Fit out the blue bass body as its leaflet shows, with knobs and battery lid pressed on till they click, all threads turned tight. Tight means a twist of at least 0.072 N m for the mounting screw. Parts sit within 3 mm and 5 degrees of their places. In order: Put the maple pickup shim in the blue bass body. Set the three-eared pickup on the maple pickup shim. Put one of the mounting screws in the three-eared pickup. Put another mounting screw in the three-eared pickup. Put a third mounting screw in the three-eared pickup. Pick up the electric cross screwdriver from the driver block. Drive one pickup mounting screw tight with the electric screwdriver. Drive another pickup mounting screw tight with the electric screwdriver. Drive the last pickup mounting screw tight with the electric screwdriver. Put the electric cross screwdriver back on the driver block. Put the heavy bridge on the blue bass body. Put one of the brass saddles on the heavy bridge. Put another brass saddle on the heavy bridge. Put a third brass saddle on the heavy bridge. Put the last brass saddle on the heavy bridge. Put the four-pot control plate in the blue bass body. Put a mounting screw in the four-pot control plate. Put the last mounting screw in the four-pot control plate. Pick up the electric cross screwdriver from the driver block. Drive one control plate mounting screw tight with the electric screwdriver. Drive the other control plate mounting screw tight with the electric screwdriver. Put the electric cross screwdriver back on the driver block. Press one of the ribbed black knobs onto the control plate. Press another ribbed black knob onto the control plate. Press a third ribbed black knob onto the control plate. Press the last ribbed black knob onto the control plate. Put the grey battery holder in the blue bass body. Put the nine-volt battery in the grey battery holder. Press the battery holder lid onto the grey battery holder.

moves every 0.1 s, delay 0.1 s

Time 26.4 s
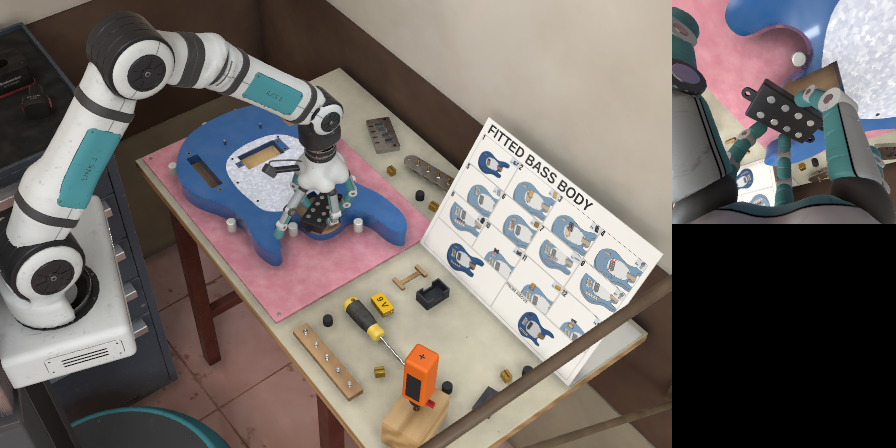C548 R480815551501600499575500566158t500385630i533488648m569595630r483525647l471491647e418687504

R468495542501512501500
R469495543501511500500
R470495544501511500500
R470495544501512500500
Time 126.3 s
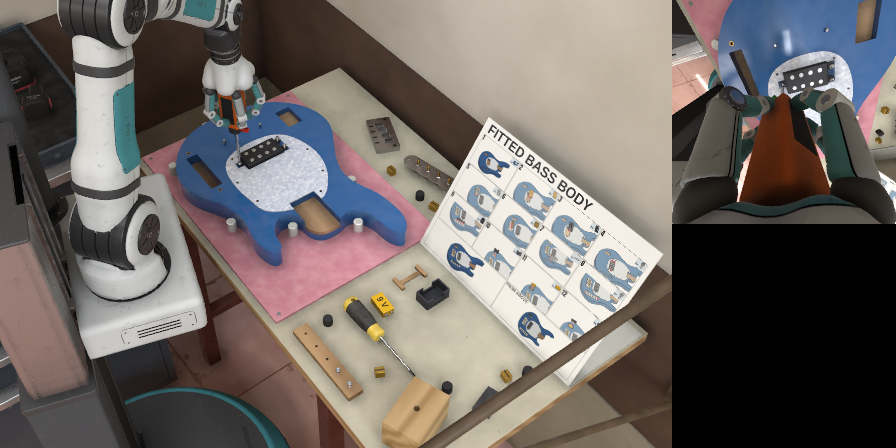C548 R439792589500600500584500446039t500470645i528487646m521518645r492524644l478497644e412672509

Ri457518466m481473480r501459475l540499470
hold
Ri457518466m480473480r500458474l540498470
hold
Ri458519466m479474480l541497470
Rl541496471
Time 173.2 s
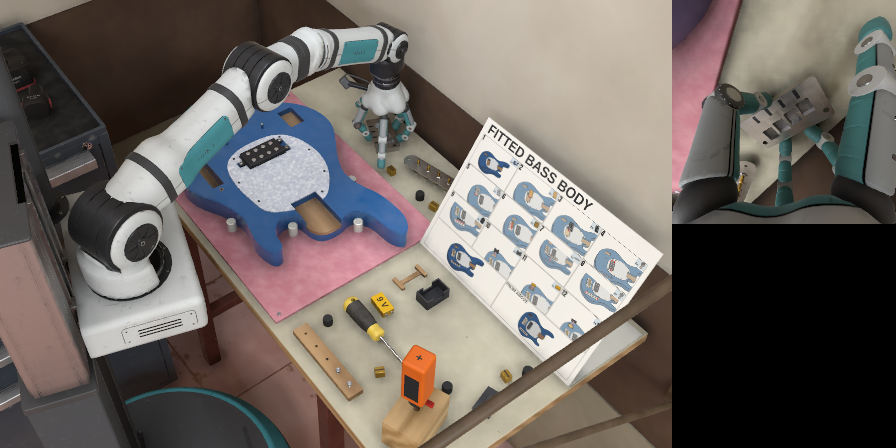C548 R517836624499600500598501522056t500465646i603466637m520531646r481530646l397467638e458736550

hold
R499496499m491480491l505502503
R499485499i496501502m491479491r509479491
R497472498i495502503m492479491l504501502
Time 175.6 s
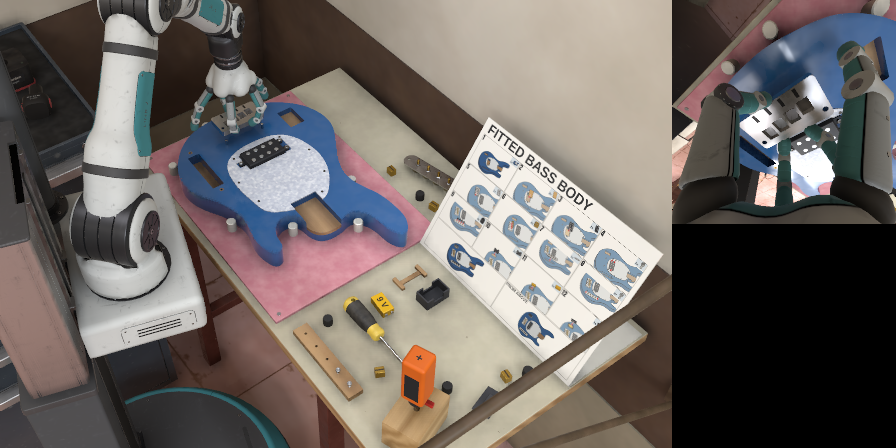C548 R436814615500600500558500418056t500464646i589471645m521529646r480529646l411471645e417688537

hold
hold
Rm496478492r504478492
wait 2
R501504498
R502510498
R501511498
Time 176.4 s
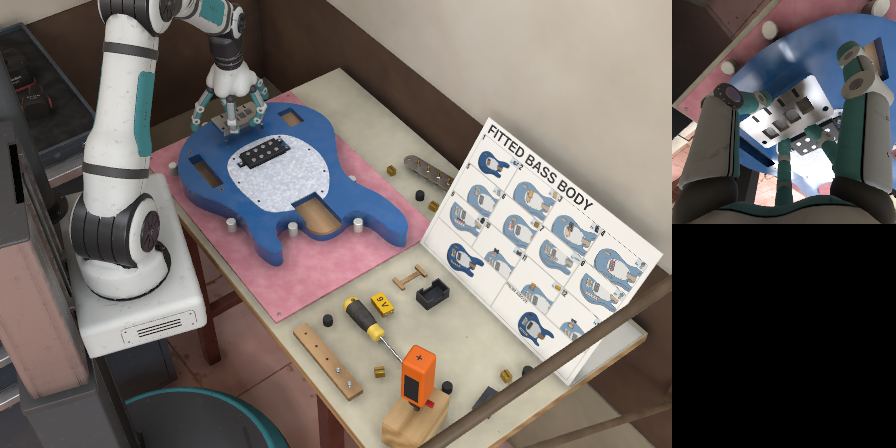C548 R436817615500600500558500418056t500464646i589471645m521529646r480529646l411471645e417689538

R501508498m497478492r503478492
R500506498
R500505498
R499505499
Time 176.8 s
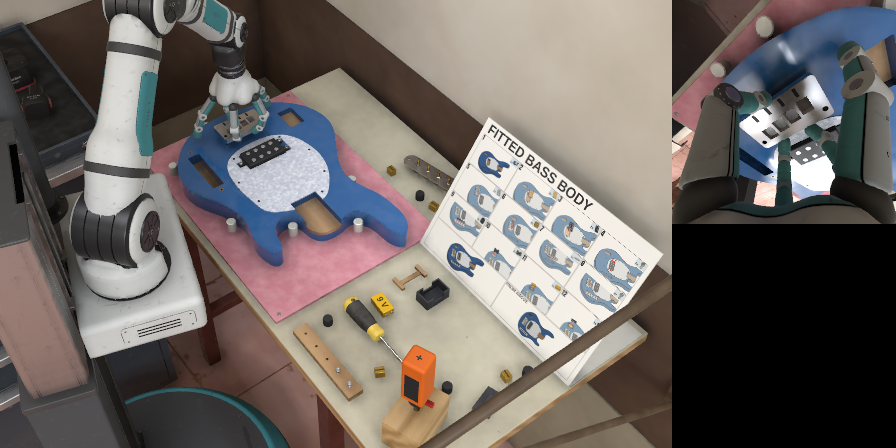C548 R437821615500600500558500418056t500463646i589471645m521529646r479529646l411471645e418691540

R499504499
R499502499
hold
hold
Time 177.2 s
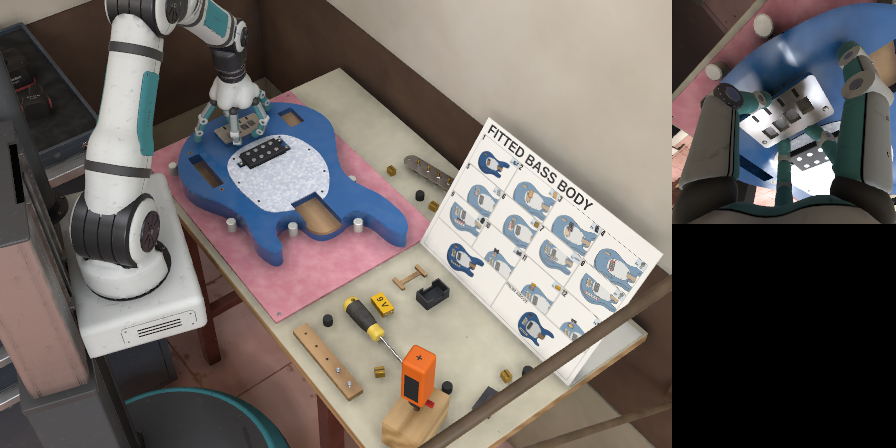C548 R436823615500600500558500418056t500463646i589471645m521529646r479529646l411471645e418692541

R500499499t500521491m494485495r506485495
Rt500507498m499494499r501494499
Rt500499500m501500500r499500500
Rm501500500r499500500
Rm501500500
Rt500500499m501500500r499500500
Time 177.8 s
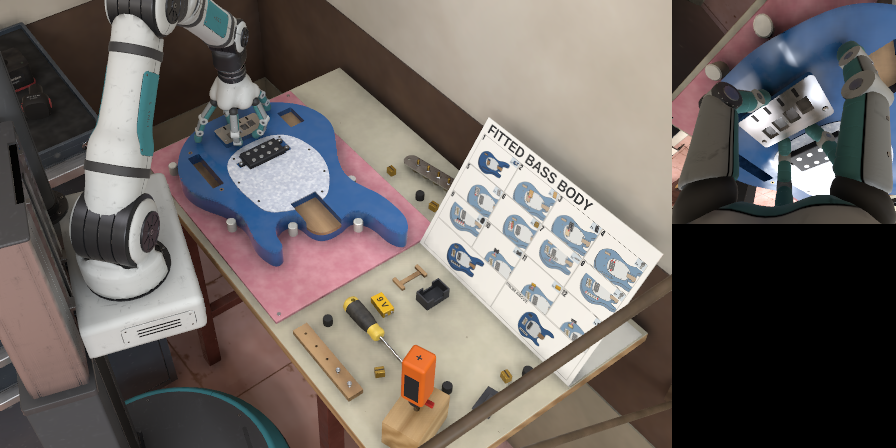C548 R437823615500600500558500418062t500460646i589471645m522531646r478531647l411471645e418692541

Rt500498500i502499499m503502500r497502500l498499499
Rt500494500i509497495m505506500r495506500l491497495
Rt500493500i516495491m505506500r495506500l487496493
Rt500496500i516495490m503504500r497504500l483495490
Ri514495490m501501500l486496491
Rt500501500i509497492l490497492
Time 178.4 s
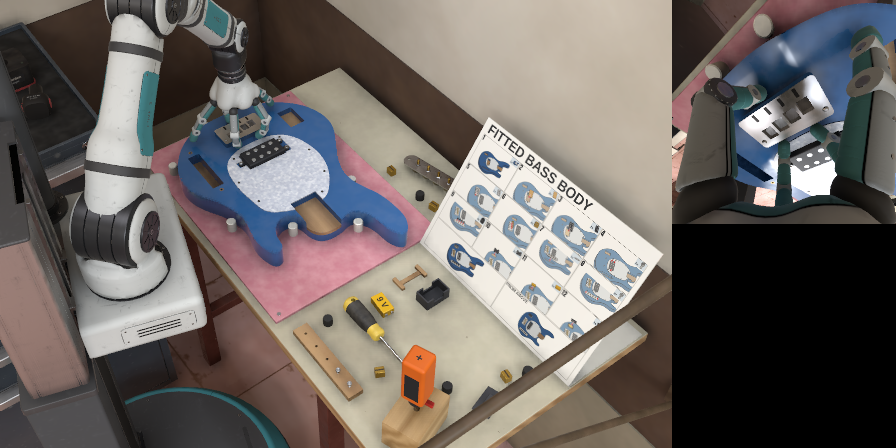C548 R436823615500600500558500418075t500454646i606466635m527536647r474536647l393466635e418692541

Ri506498495l495498495
Ri504499497l497499497
Ri502499498l498499498
hold
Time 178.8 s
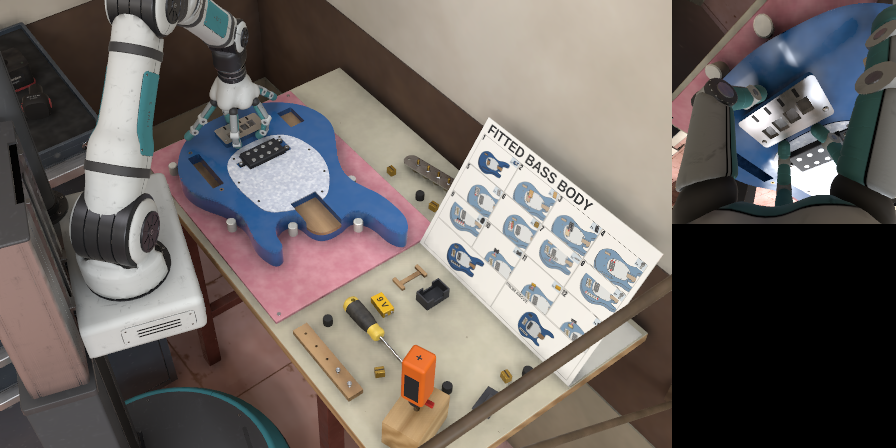C548 R436823615500600500558500418074t500455646i613464629m527536647r474536647l391465633e418692541

Rl496499496
Ri504499497
Ri504499496
R500497499
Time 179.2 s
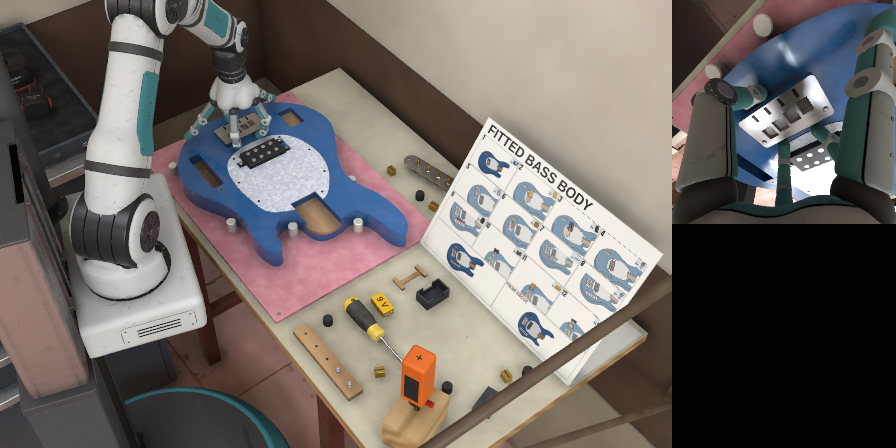C548 R437823615500600500558500418074t500455646i612464630m527536647r474536647l391465633e418692541

R500486498i501500499
R503476498500498500500
R518474495500488500500
R535478492500478500500
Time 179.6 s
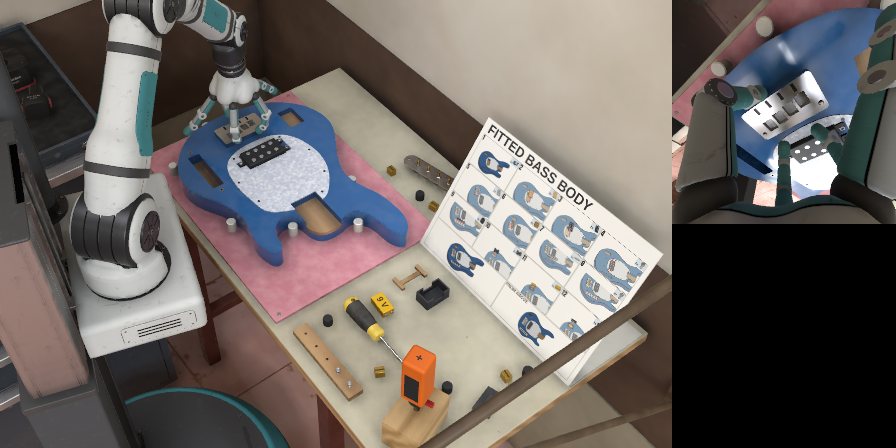C548 R438816614500600500561500421074t500455646i613464629m527536647r474536647l391465633e419688537

R545487490500472500500
R549496489500469500500
R549501489500469500500
R549503489500469499500
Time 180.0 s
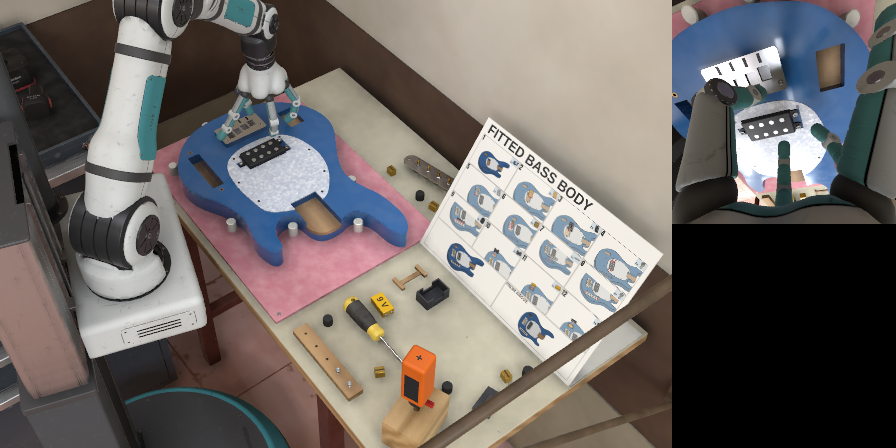C548 R461812610499600500591501458074t500455646i613464629m527536647r474536647l391465633e427689534

R549504489500469499500
R549503489500469499500
R549503488500469499500
R548503489500469500500
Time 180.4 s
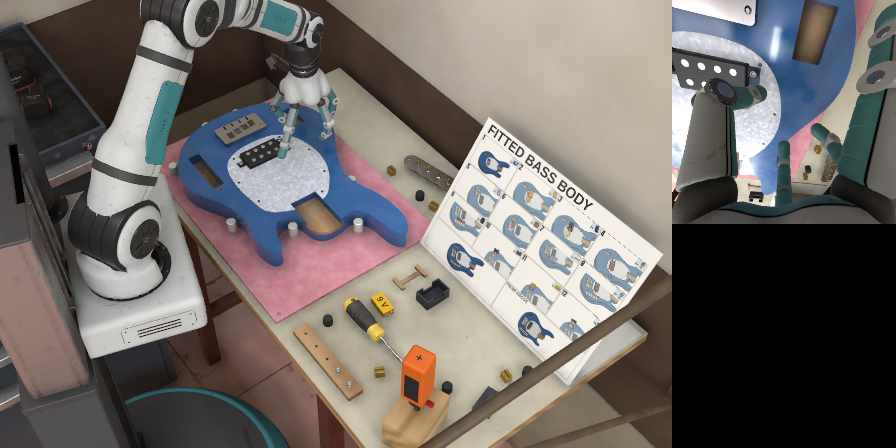C548 R480814606500600500600500499074t500455646i613464629m527536647r474536647l391465633e437693534

R548503489500469500500
R549503489500469499500
R549504489500468499500
R548506489500469499500
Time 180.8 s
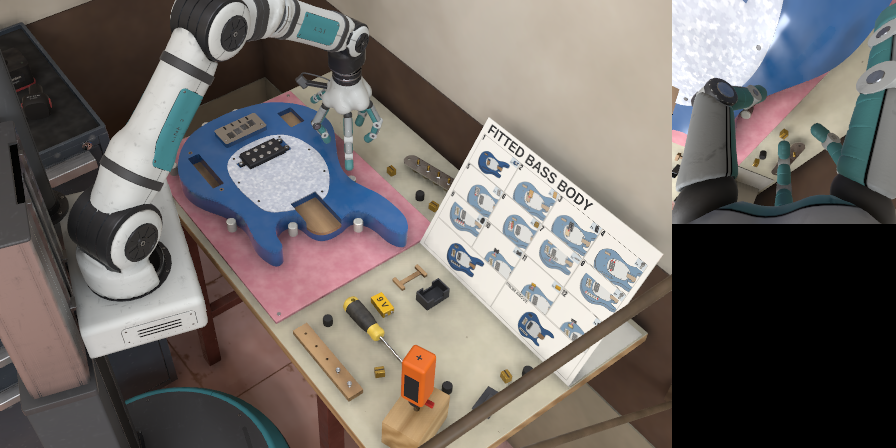C548 R502816601500600500590500545074t500455646i613464629m527536647r474536647l391465633e448700534

R546512489500471499500
R541517490500473500500
R526519494500483500500
R510518497501493499500
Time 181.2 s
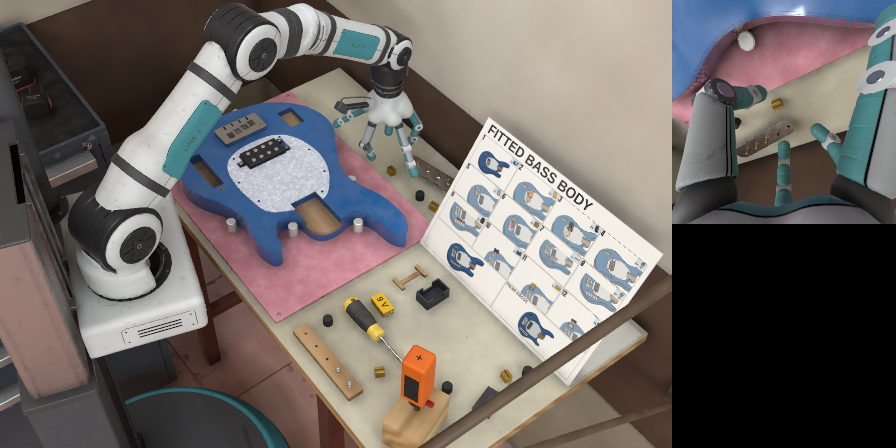C548 R521822597499600500564501577074t500455646i613464629m527536647r474536647l391465633e458710535

R501510498
R499502498
R499499499500500500500
hold
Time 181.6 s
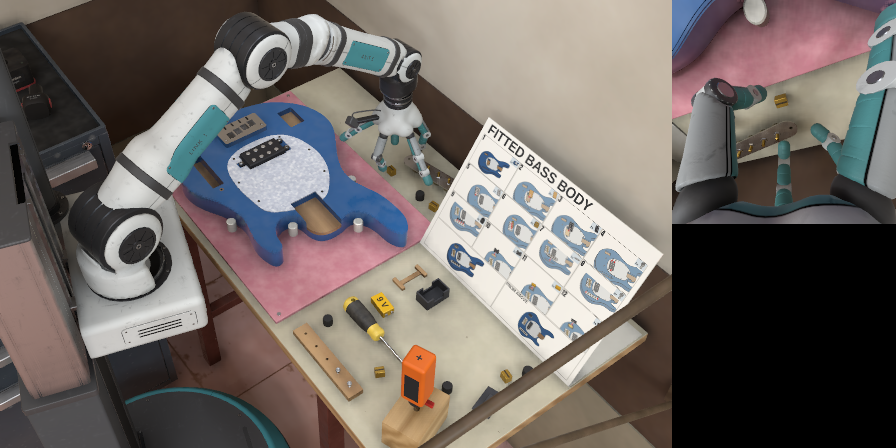C548 R522826597500600500561500579074t500455646i613464629m527536647r474536647l391465633e459712535

hold
Rt500488500i499500500m508512500r491511500l494498494
Rt500475501i490503508m512516501r488516501l505501504
Rt500473499i483505513m512516500r488516500l508502506
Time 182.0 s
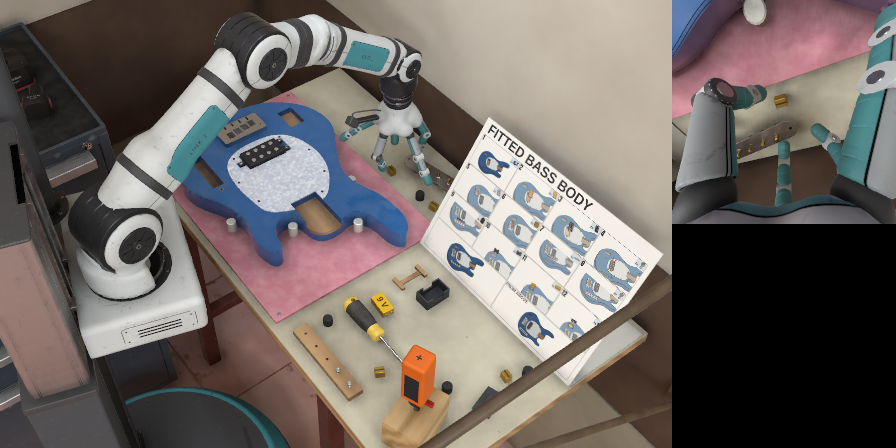C548 R522827597499600500561500579095t500444647i610464631m533545647r467545647l390465632e459712536

Rt500479499i483505512m512516499r488516499l517505512
Rt500485499i482506511m512516497r488516497l518506511
Rt500490500i481506509m512516496r490514498l518506510
Rt500490499i481506508m511516494r493510498l519506508
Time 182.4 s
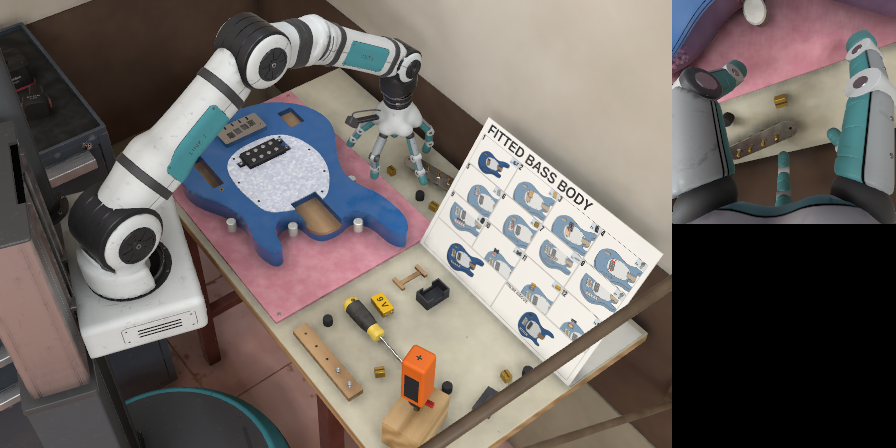C548 R522827597500600500561500579139t500421646i592470644m545562646r455561646l412471647e459712536

Rt500490499i480506507m511516493r495508499l520506507
Rt500491498i480507505m510515493r495507499l520507506
Rt500491497i480507504m508511494r496506498l520507504
Rt500489495i480507502m506508495r496506498
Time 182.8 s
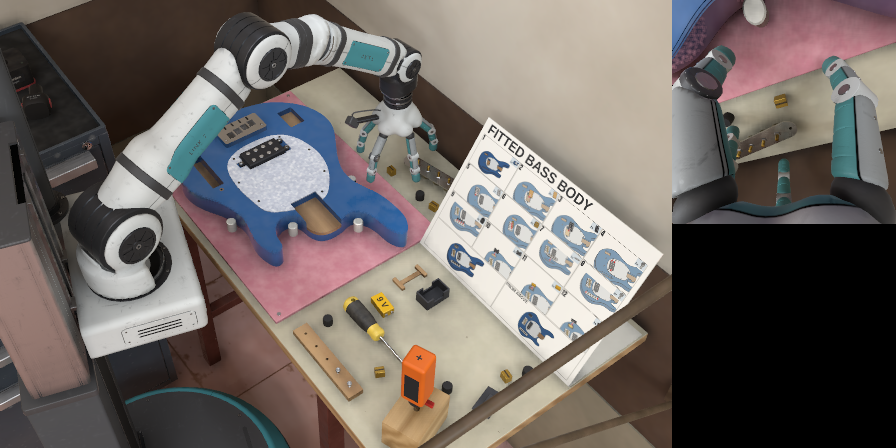C548 R522827597499600500561500579158t500409645i568478652m558580638r448572644l434479655e459712536

Ri480506501m505506496r496506498l509503501
Rt500499501i502499498m500500502r498503500l492497498
Rt500497499i485505498m504505498r496505498l500500499
Ri480506497m504505497r496505498l510503500
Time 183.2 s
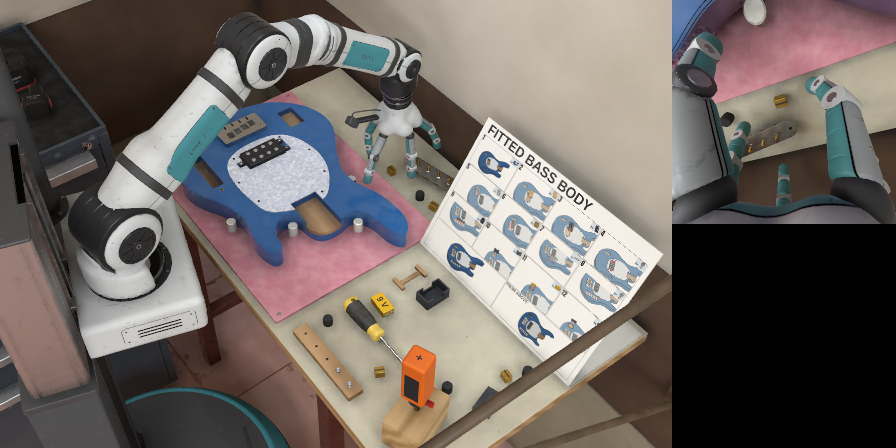C548 R522827597499600500561500579158t500401642i553483653m562586636r443578643l442481656e459712536

Ri480506497m505507495l515505500
Ri482506496m504506495l514504499
Ri488504495l510503499
Rl508503498
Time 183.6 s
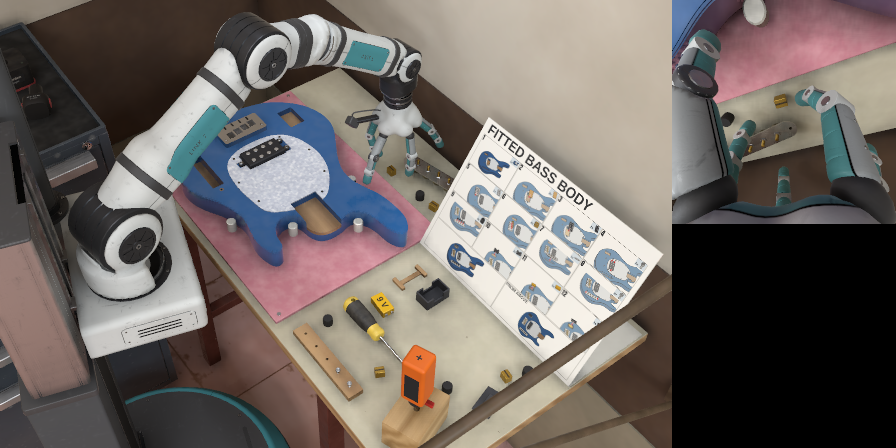C548 R522827597499600500561500579158t500398640i527491649m568594630r440583640l458486656e459712536

Rl508503498
Rm501501499l506502498
Rl506502497
Rl506502497
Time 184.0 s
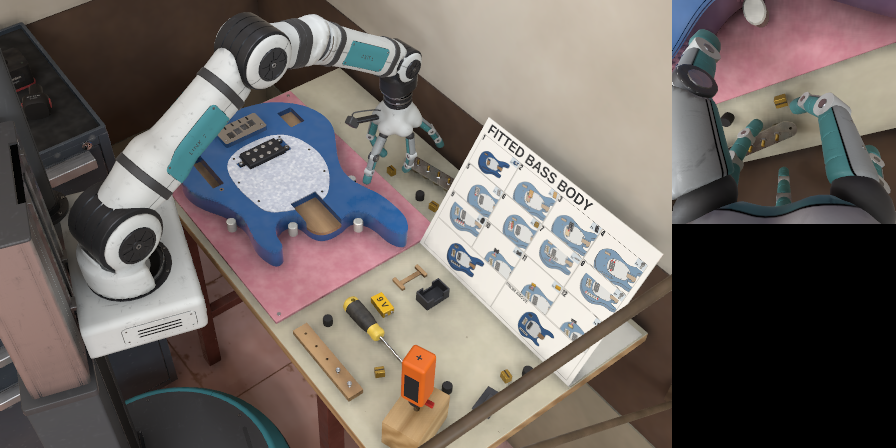C548 R522827597499600500561500579158t500398640i524492646m569594630r440583640l465489654e459712536

Rl506502497
Rl506502497
Rt500511504r495507494l506502496
Rt500531511r493510491l505502496
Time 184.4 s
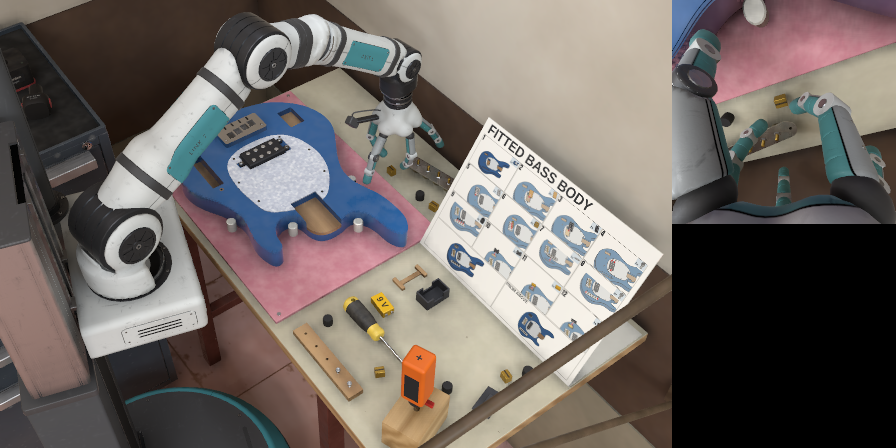C548 R522827597499600500561500579158t500400641i524492646m569595629r439584640l474492649e459712536

Rt500533511r493510491l503501498
Rt500532507r495507493
Rt500540499
Rt500541494
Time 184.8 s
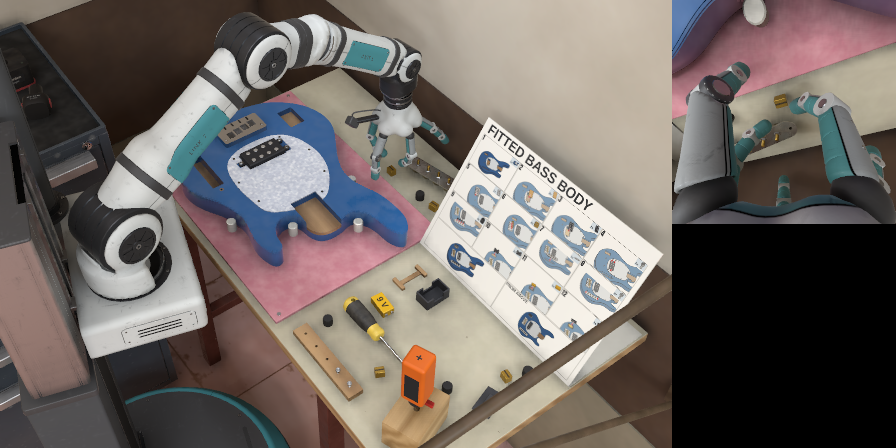C548 R522827597499600500561500579158t500437652i524492646m569595629r432594631l476493647e459712536

Rt500539488
Rt500534483
Rt500528484
Rt500522487
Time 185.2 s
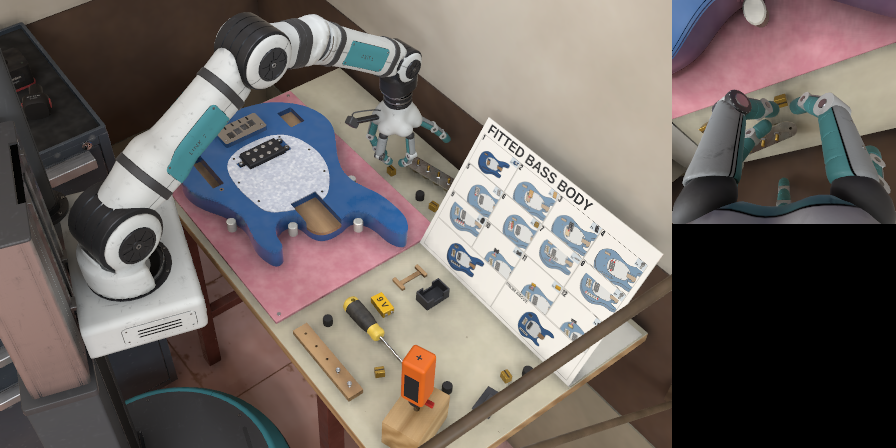C548 R522827597499600500561500579149t500487637i524492646m569595629r431595630l476493647e459712536

Rt500518489
Rt500517489
Rt500516488
Rt500515486
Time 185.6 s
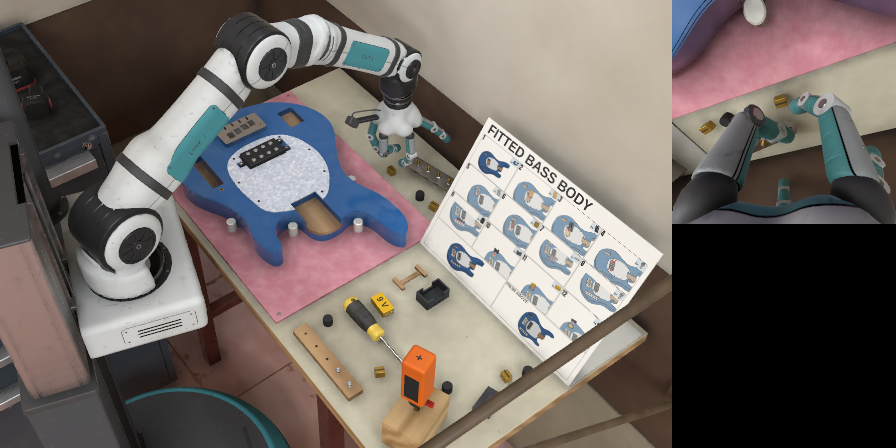C548 R522827597499600500561500579148t500512623i524492646m569595629r431595629l476493647e459712536

Rt500514485
hold
Rt500505494
hold
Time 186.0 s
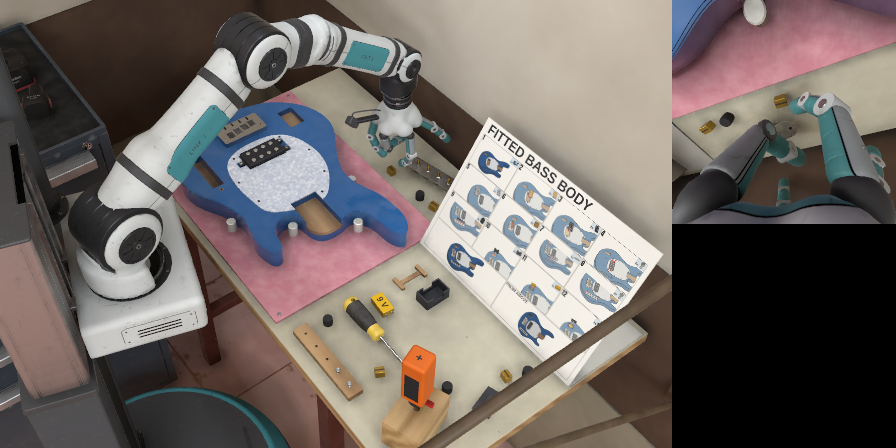C548 R522827597499600500561500579158t500527607i524492646m569595629r431595629l476493647e459712536

R499499499500501500500t500500502
R499503498500509500500t500500499
R498509497500517500500t500499500
R498513497500520500500t500499501
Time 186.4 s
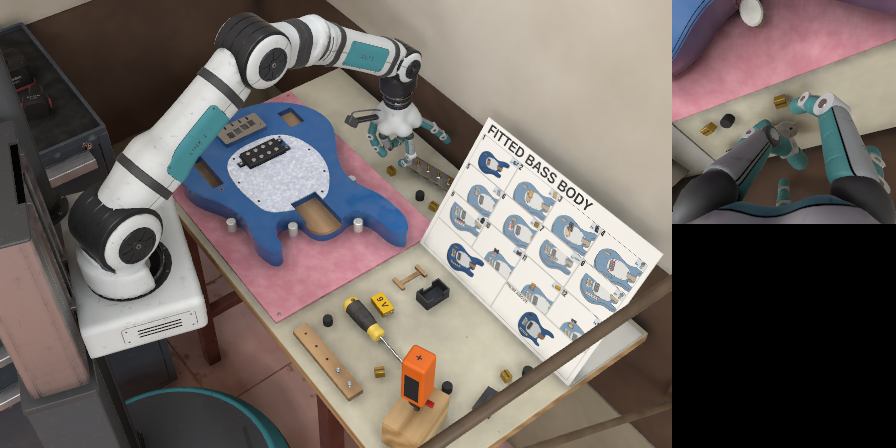C548 R522828597499600500568500573158t500528606i524492646m569595629r431595629l476493647e459713536

R498513497500519499500t500499501
R499512498500512499500t500499500
R499510498500505500500t500500499
R499505499t500500498
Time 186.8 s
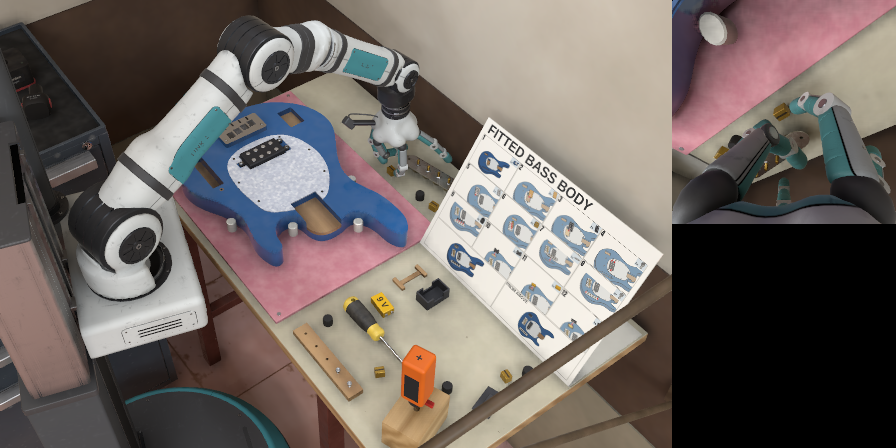C548 R521834596500600500583500556158t500527606i524492646m569595629r431595629l476493647e460715537

hold
hold
hold
R500499499t500500499i497501500l503501500
hold
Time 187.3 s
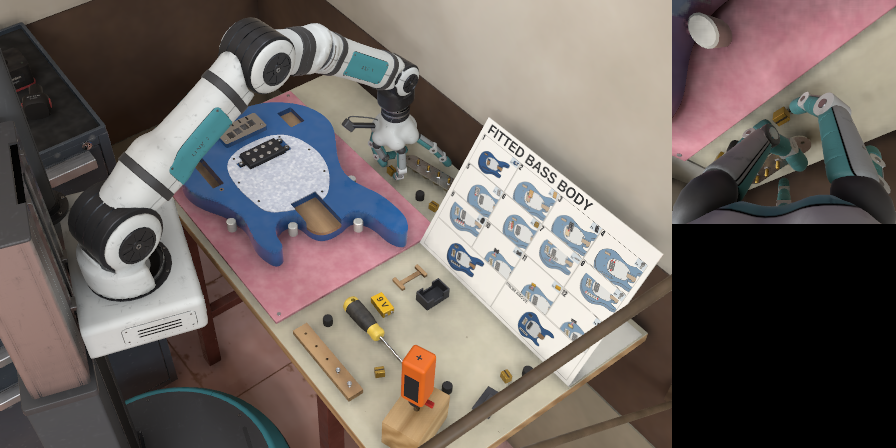C548 R521835596500600500583500556158t500527605i524492646m569595629r431595629l477493647e460715537

Rt500500498
Rt500500498i497501500l503501500
Rt500500498i497501500l503501500
hold
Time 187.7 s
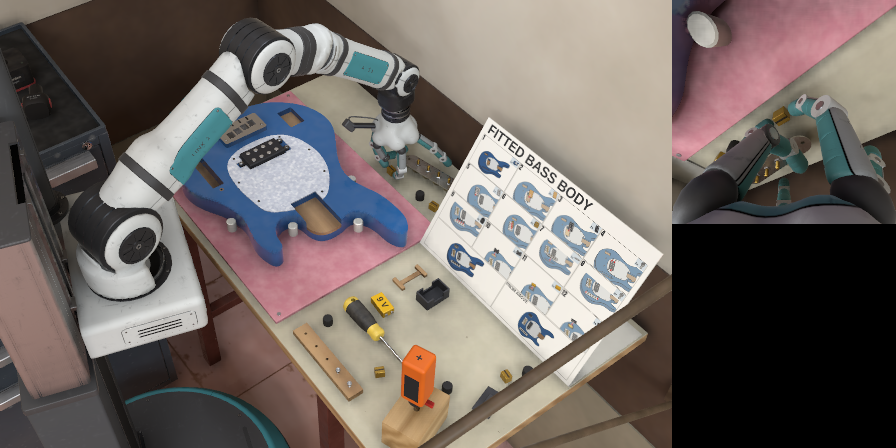C548 R521835596500600500583500556158t500527602i520493646m569595629r431595629l480494647e460715537

Rt500499499i497501500l503501500
Ri497501500l503501500
Rt500500499l503501500
Rt500501497i497501500l503501500
Ri497501500l503501500
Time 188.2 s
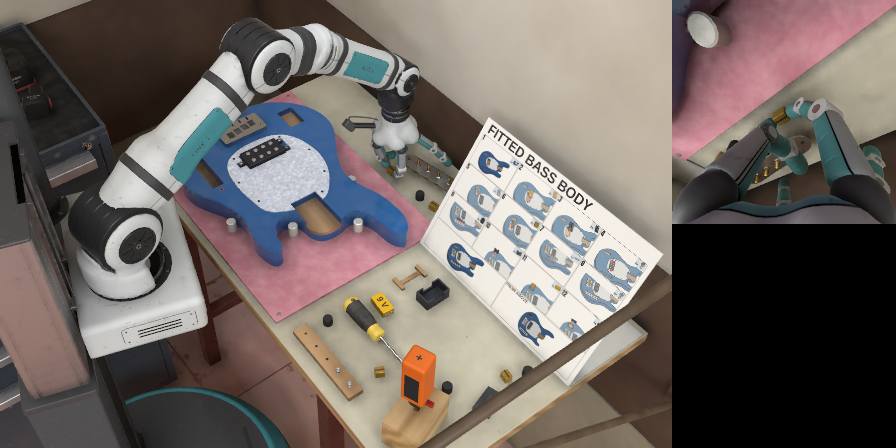C548 R521835596500600500583500556158t500527601i517494647m569595629r431595629l484495647e460715537

Rt500501499
R499497499i497501500l503500500
R499487499t500499500
R498475499t500499500i497501500l504499499
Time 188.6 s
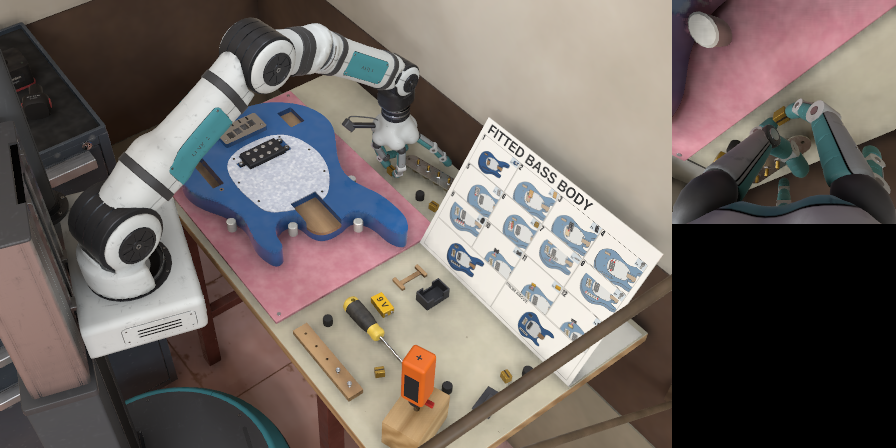C548 R521833596500600500583500556158t500528599i516495648m569595629r431595629l484495649e460714537

R490464500l506500498
R479459502t500500499l507500497
R465466505500499500500
R454479506
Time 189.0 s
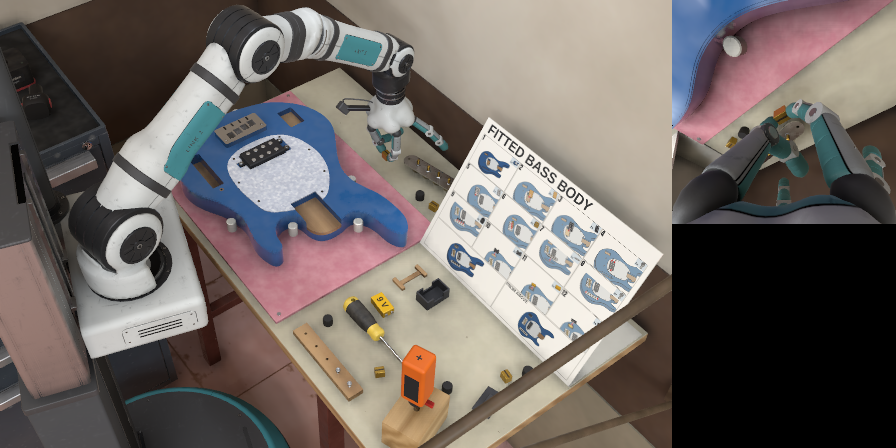C548 R515819597500600500583500556158t500527598i517495649m569595629r431595629l486495648e452703534

R449488507
R448493508
R447495508
R447496508
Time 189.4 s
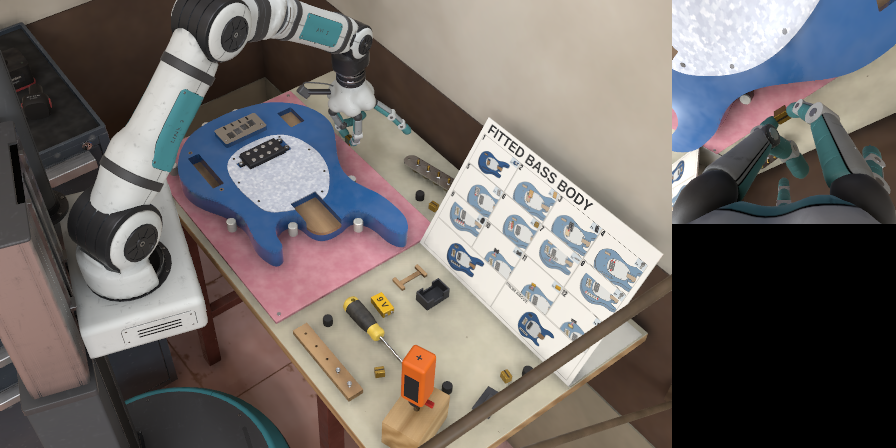C548 R493815601500600500583500556158t500527598i517495649m569595629r431595629l486495648e440694533

R447496507
R447496507501499501500
R447496508
R447496508
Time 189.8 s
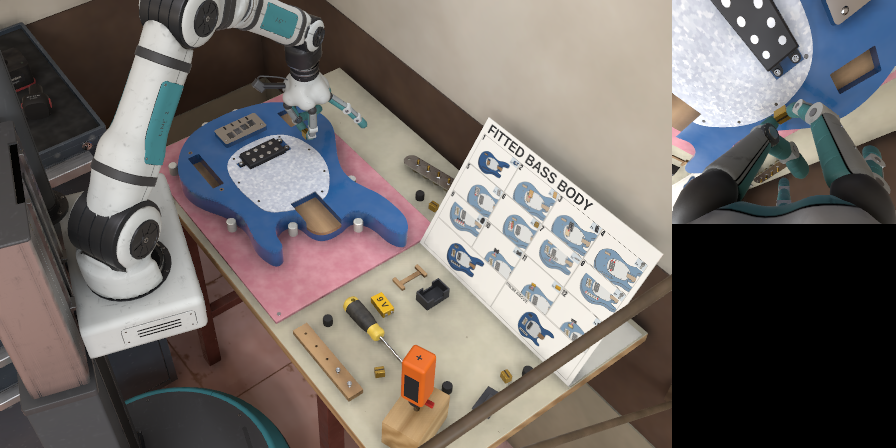C548 R470813605500600500582500557158t500527598i517495649m569595629r431595629l486495648e430688533

R446496508
R447496507500499500500
R449498507
R452501507
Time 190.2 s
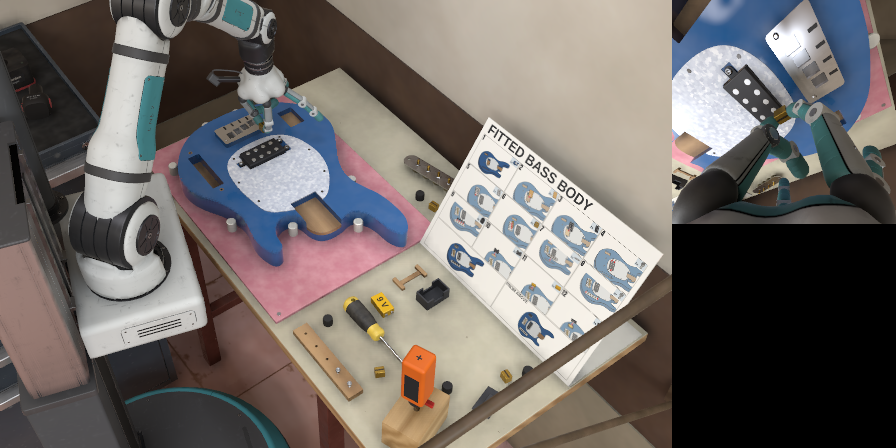C548 R444812609501600500582499558158t500527598i517495649m569595629r431595629l486495648e420686533

R465505505500500501500
R480507502
R492505500
hold
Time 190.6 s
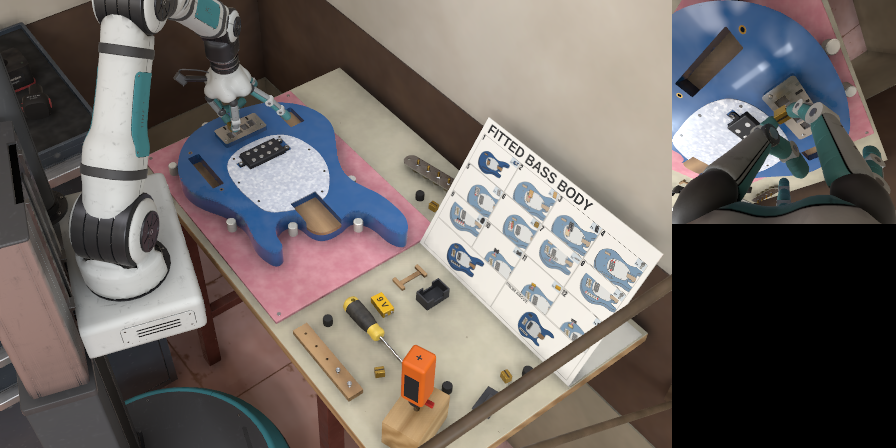C548 R433815611500600500582500558158t500527598i517495649m569595629r431595629l486494648e416686535

hold
hold
hold
hold
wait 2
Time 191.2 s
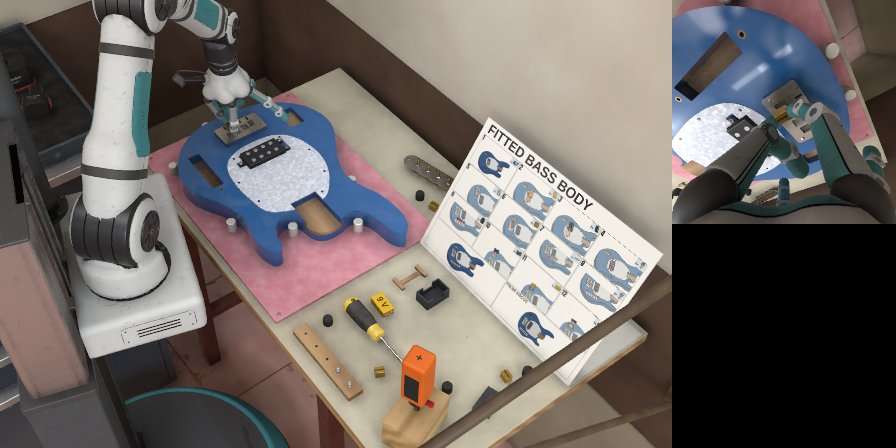C548 R433815611500600500582500558158t500527598i517495649m569595629r431595629l486494648e416686535

hold
R500504497504497500500
R500509496507495501500
R500507497506497501500
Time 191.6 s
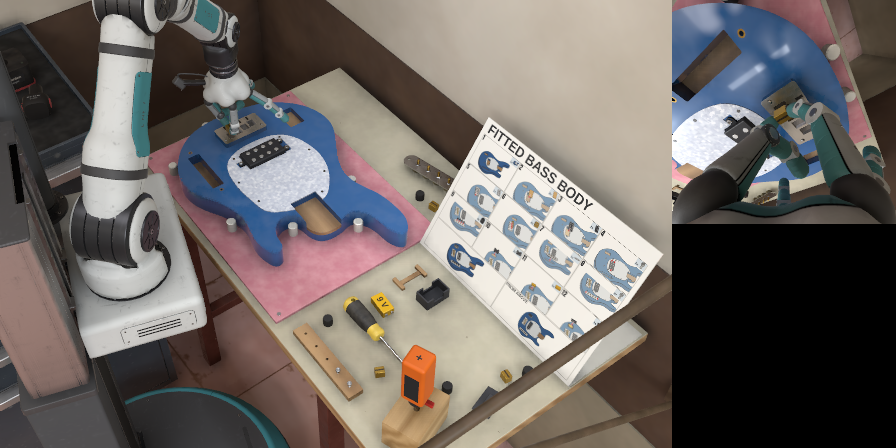C548 R433818611499600506579497561158t500527598i517495649m569595629r431595629l486494648e416686534

R500504499
R500503499
R500503499
hold
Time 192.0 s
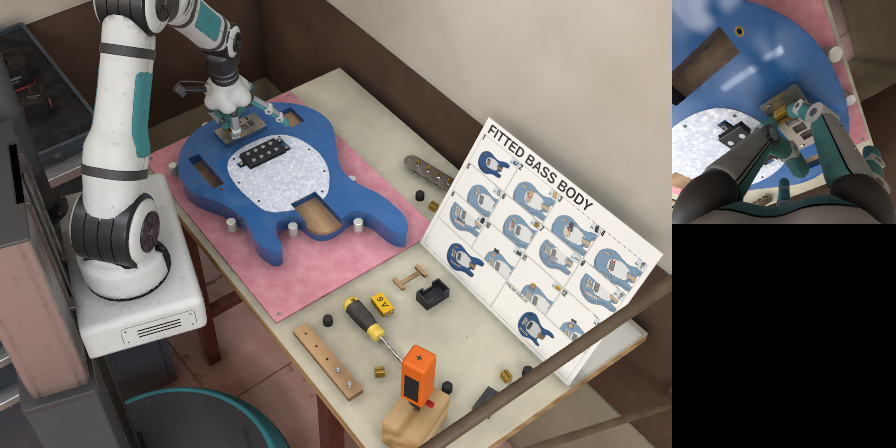C548 R433819611499600507579497561158t500527598i517495649m569595629r431595629l486494648e417686535

hold
hold
Rt500500499i502497500l497499500
hold
Rt500500501i502496500
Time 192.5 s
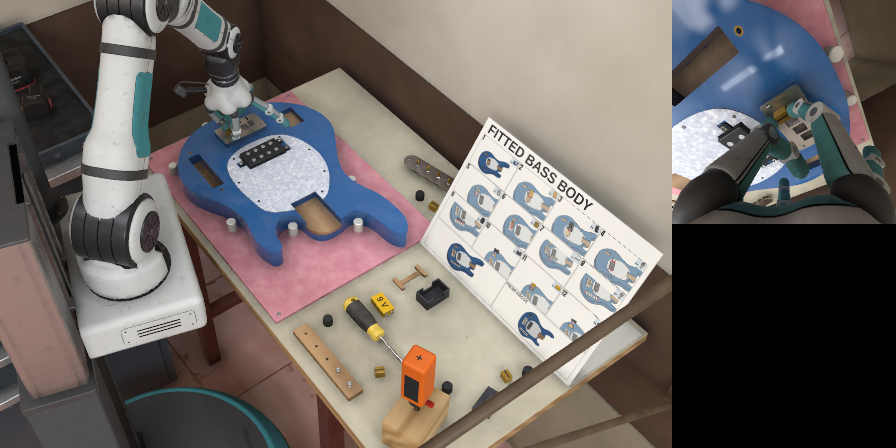C548 R433819611499600507579497561158t500527597i518494649m569595629r431595629l485494648e417686535

Rt500500501i502498500l497499500
Rt500499499i503500500l497500500
Rt500499499i503501500l497500500
Ri503500500l497500500
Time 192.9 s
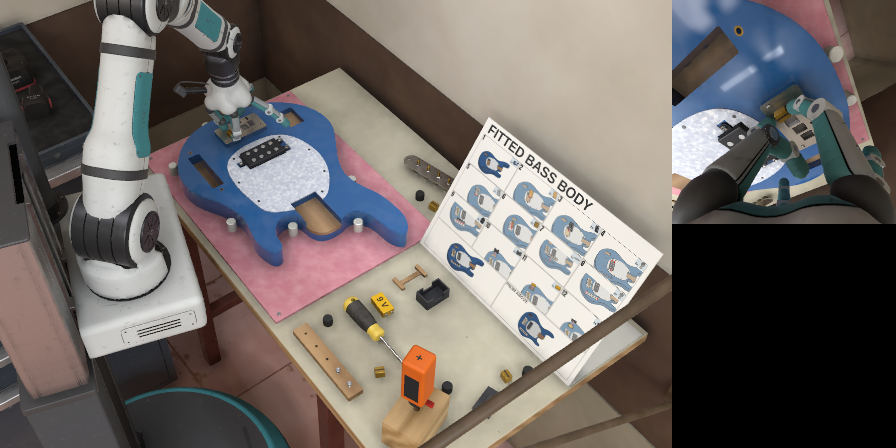C548 R433819611499600507579497561158t500527597i521493649m569595629r431595629l481494648e417686535

Ri503500500l497499500
Rt500501500l497499500
Rt500501501i501500499
Rt500501502i500500499l499500499
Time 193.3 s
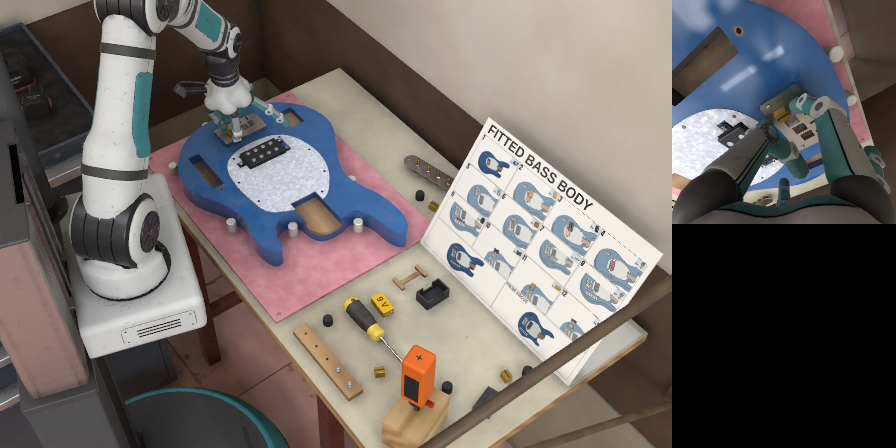C548 R433819611499600507579497561158t500527597i523492649m569595629r431595629l479493648e417686535

Rt500500501i499500499
R500498499t500500501i498501498l500500499
R500488499
R500480499
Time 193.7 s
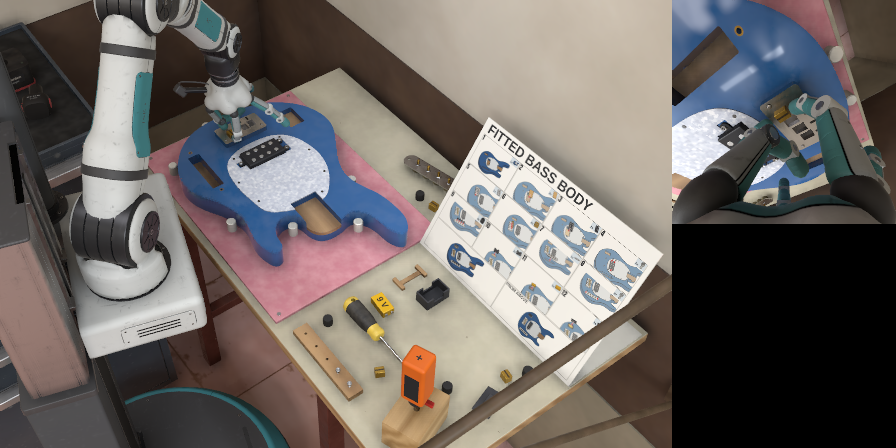C548 R433818611499600507579497561158t500527599i521493647m569595629r431595629l479493647e416685533

R499486498t500501502
Rt500501501
hold
R500500500
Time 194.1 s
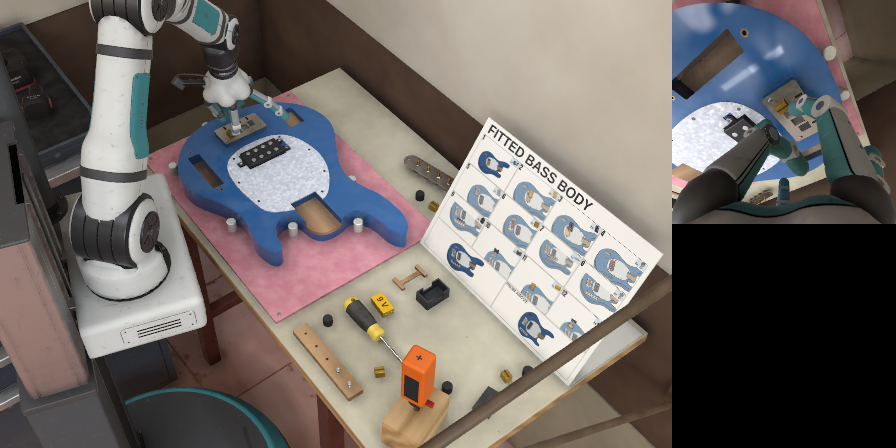C548 R433814611499600507579497561158t500528600i521493646m569595629r431595629l478493647e416684532

hold
hold
Rt500496509i502499500r500499500l491497499
Rt500484527r507490509l492497499
Rt500479533r510486512l491497499
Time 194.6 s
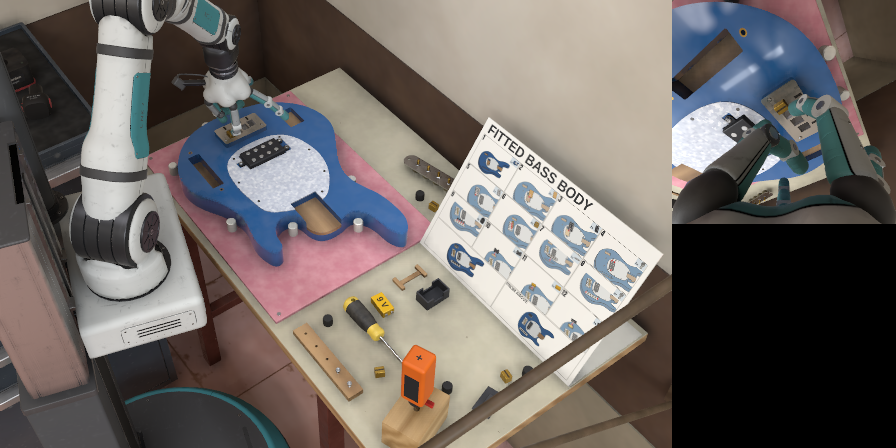C548 R433814611499600507579497561155t500524610i522493646m569595629r432593631l473491646e416684532

Rt500483519r511485511l488496501
Rt500482513r511485510l487496501
Rt500481510r512484508l489497501
Rt500476513r512484507
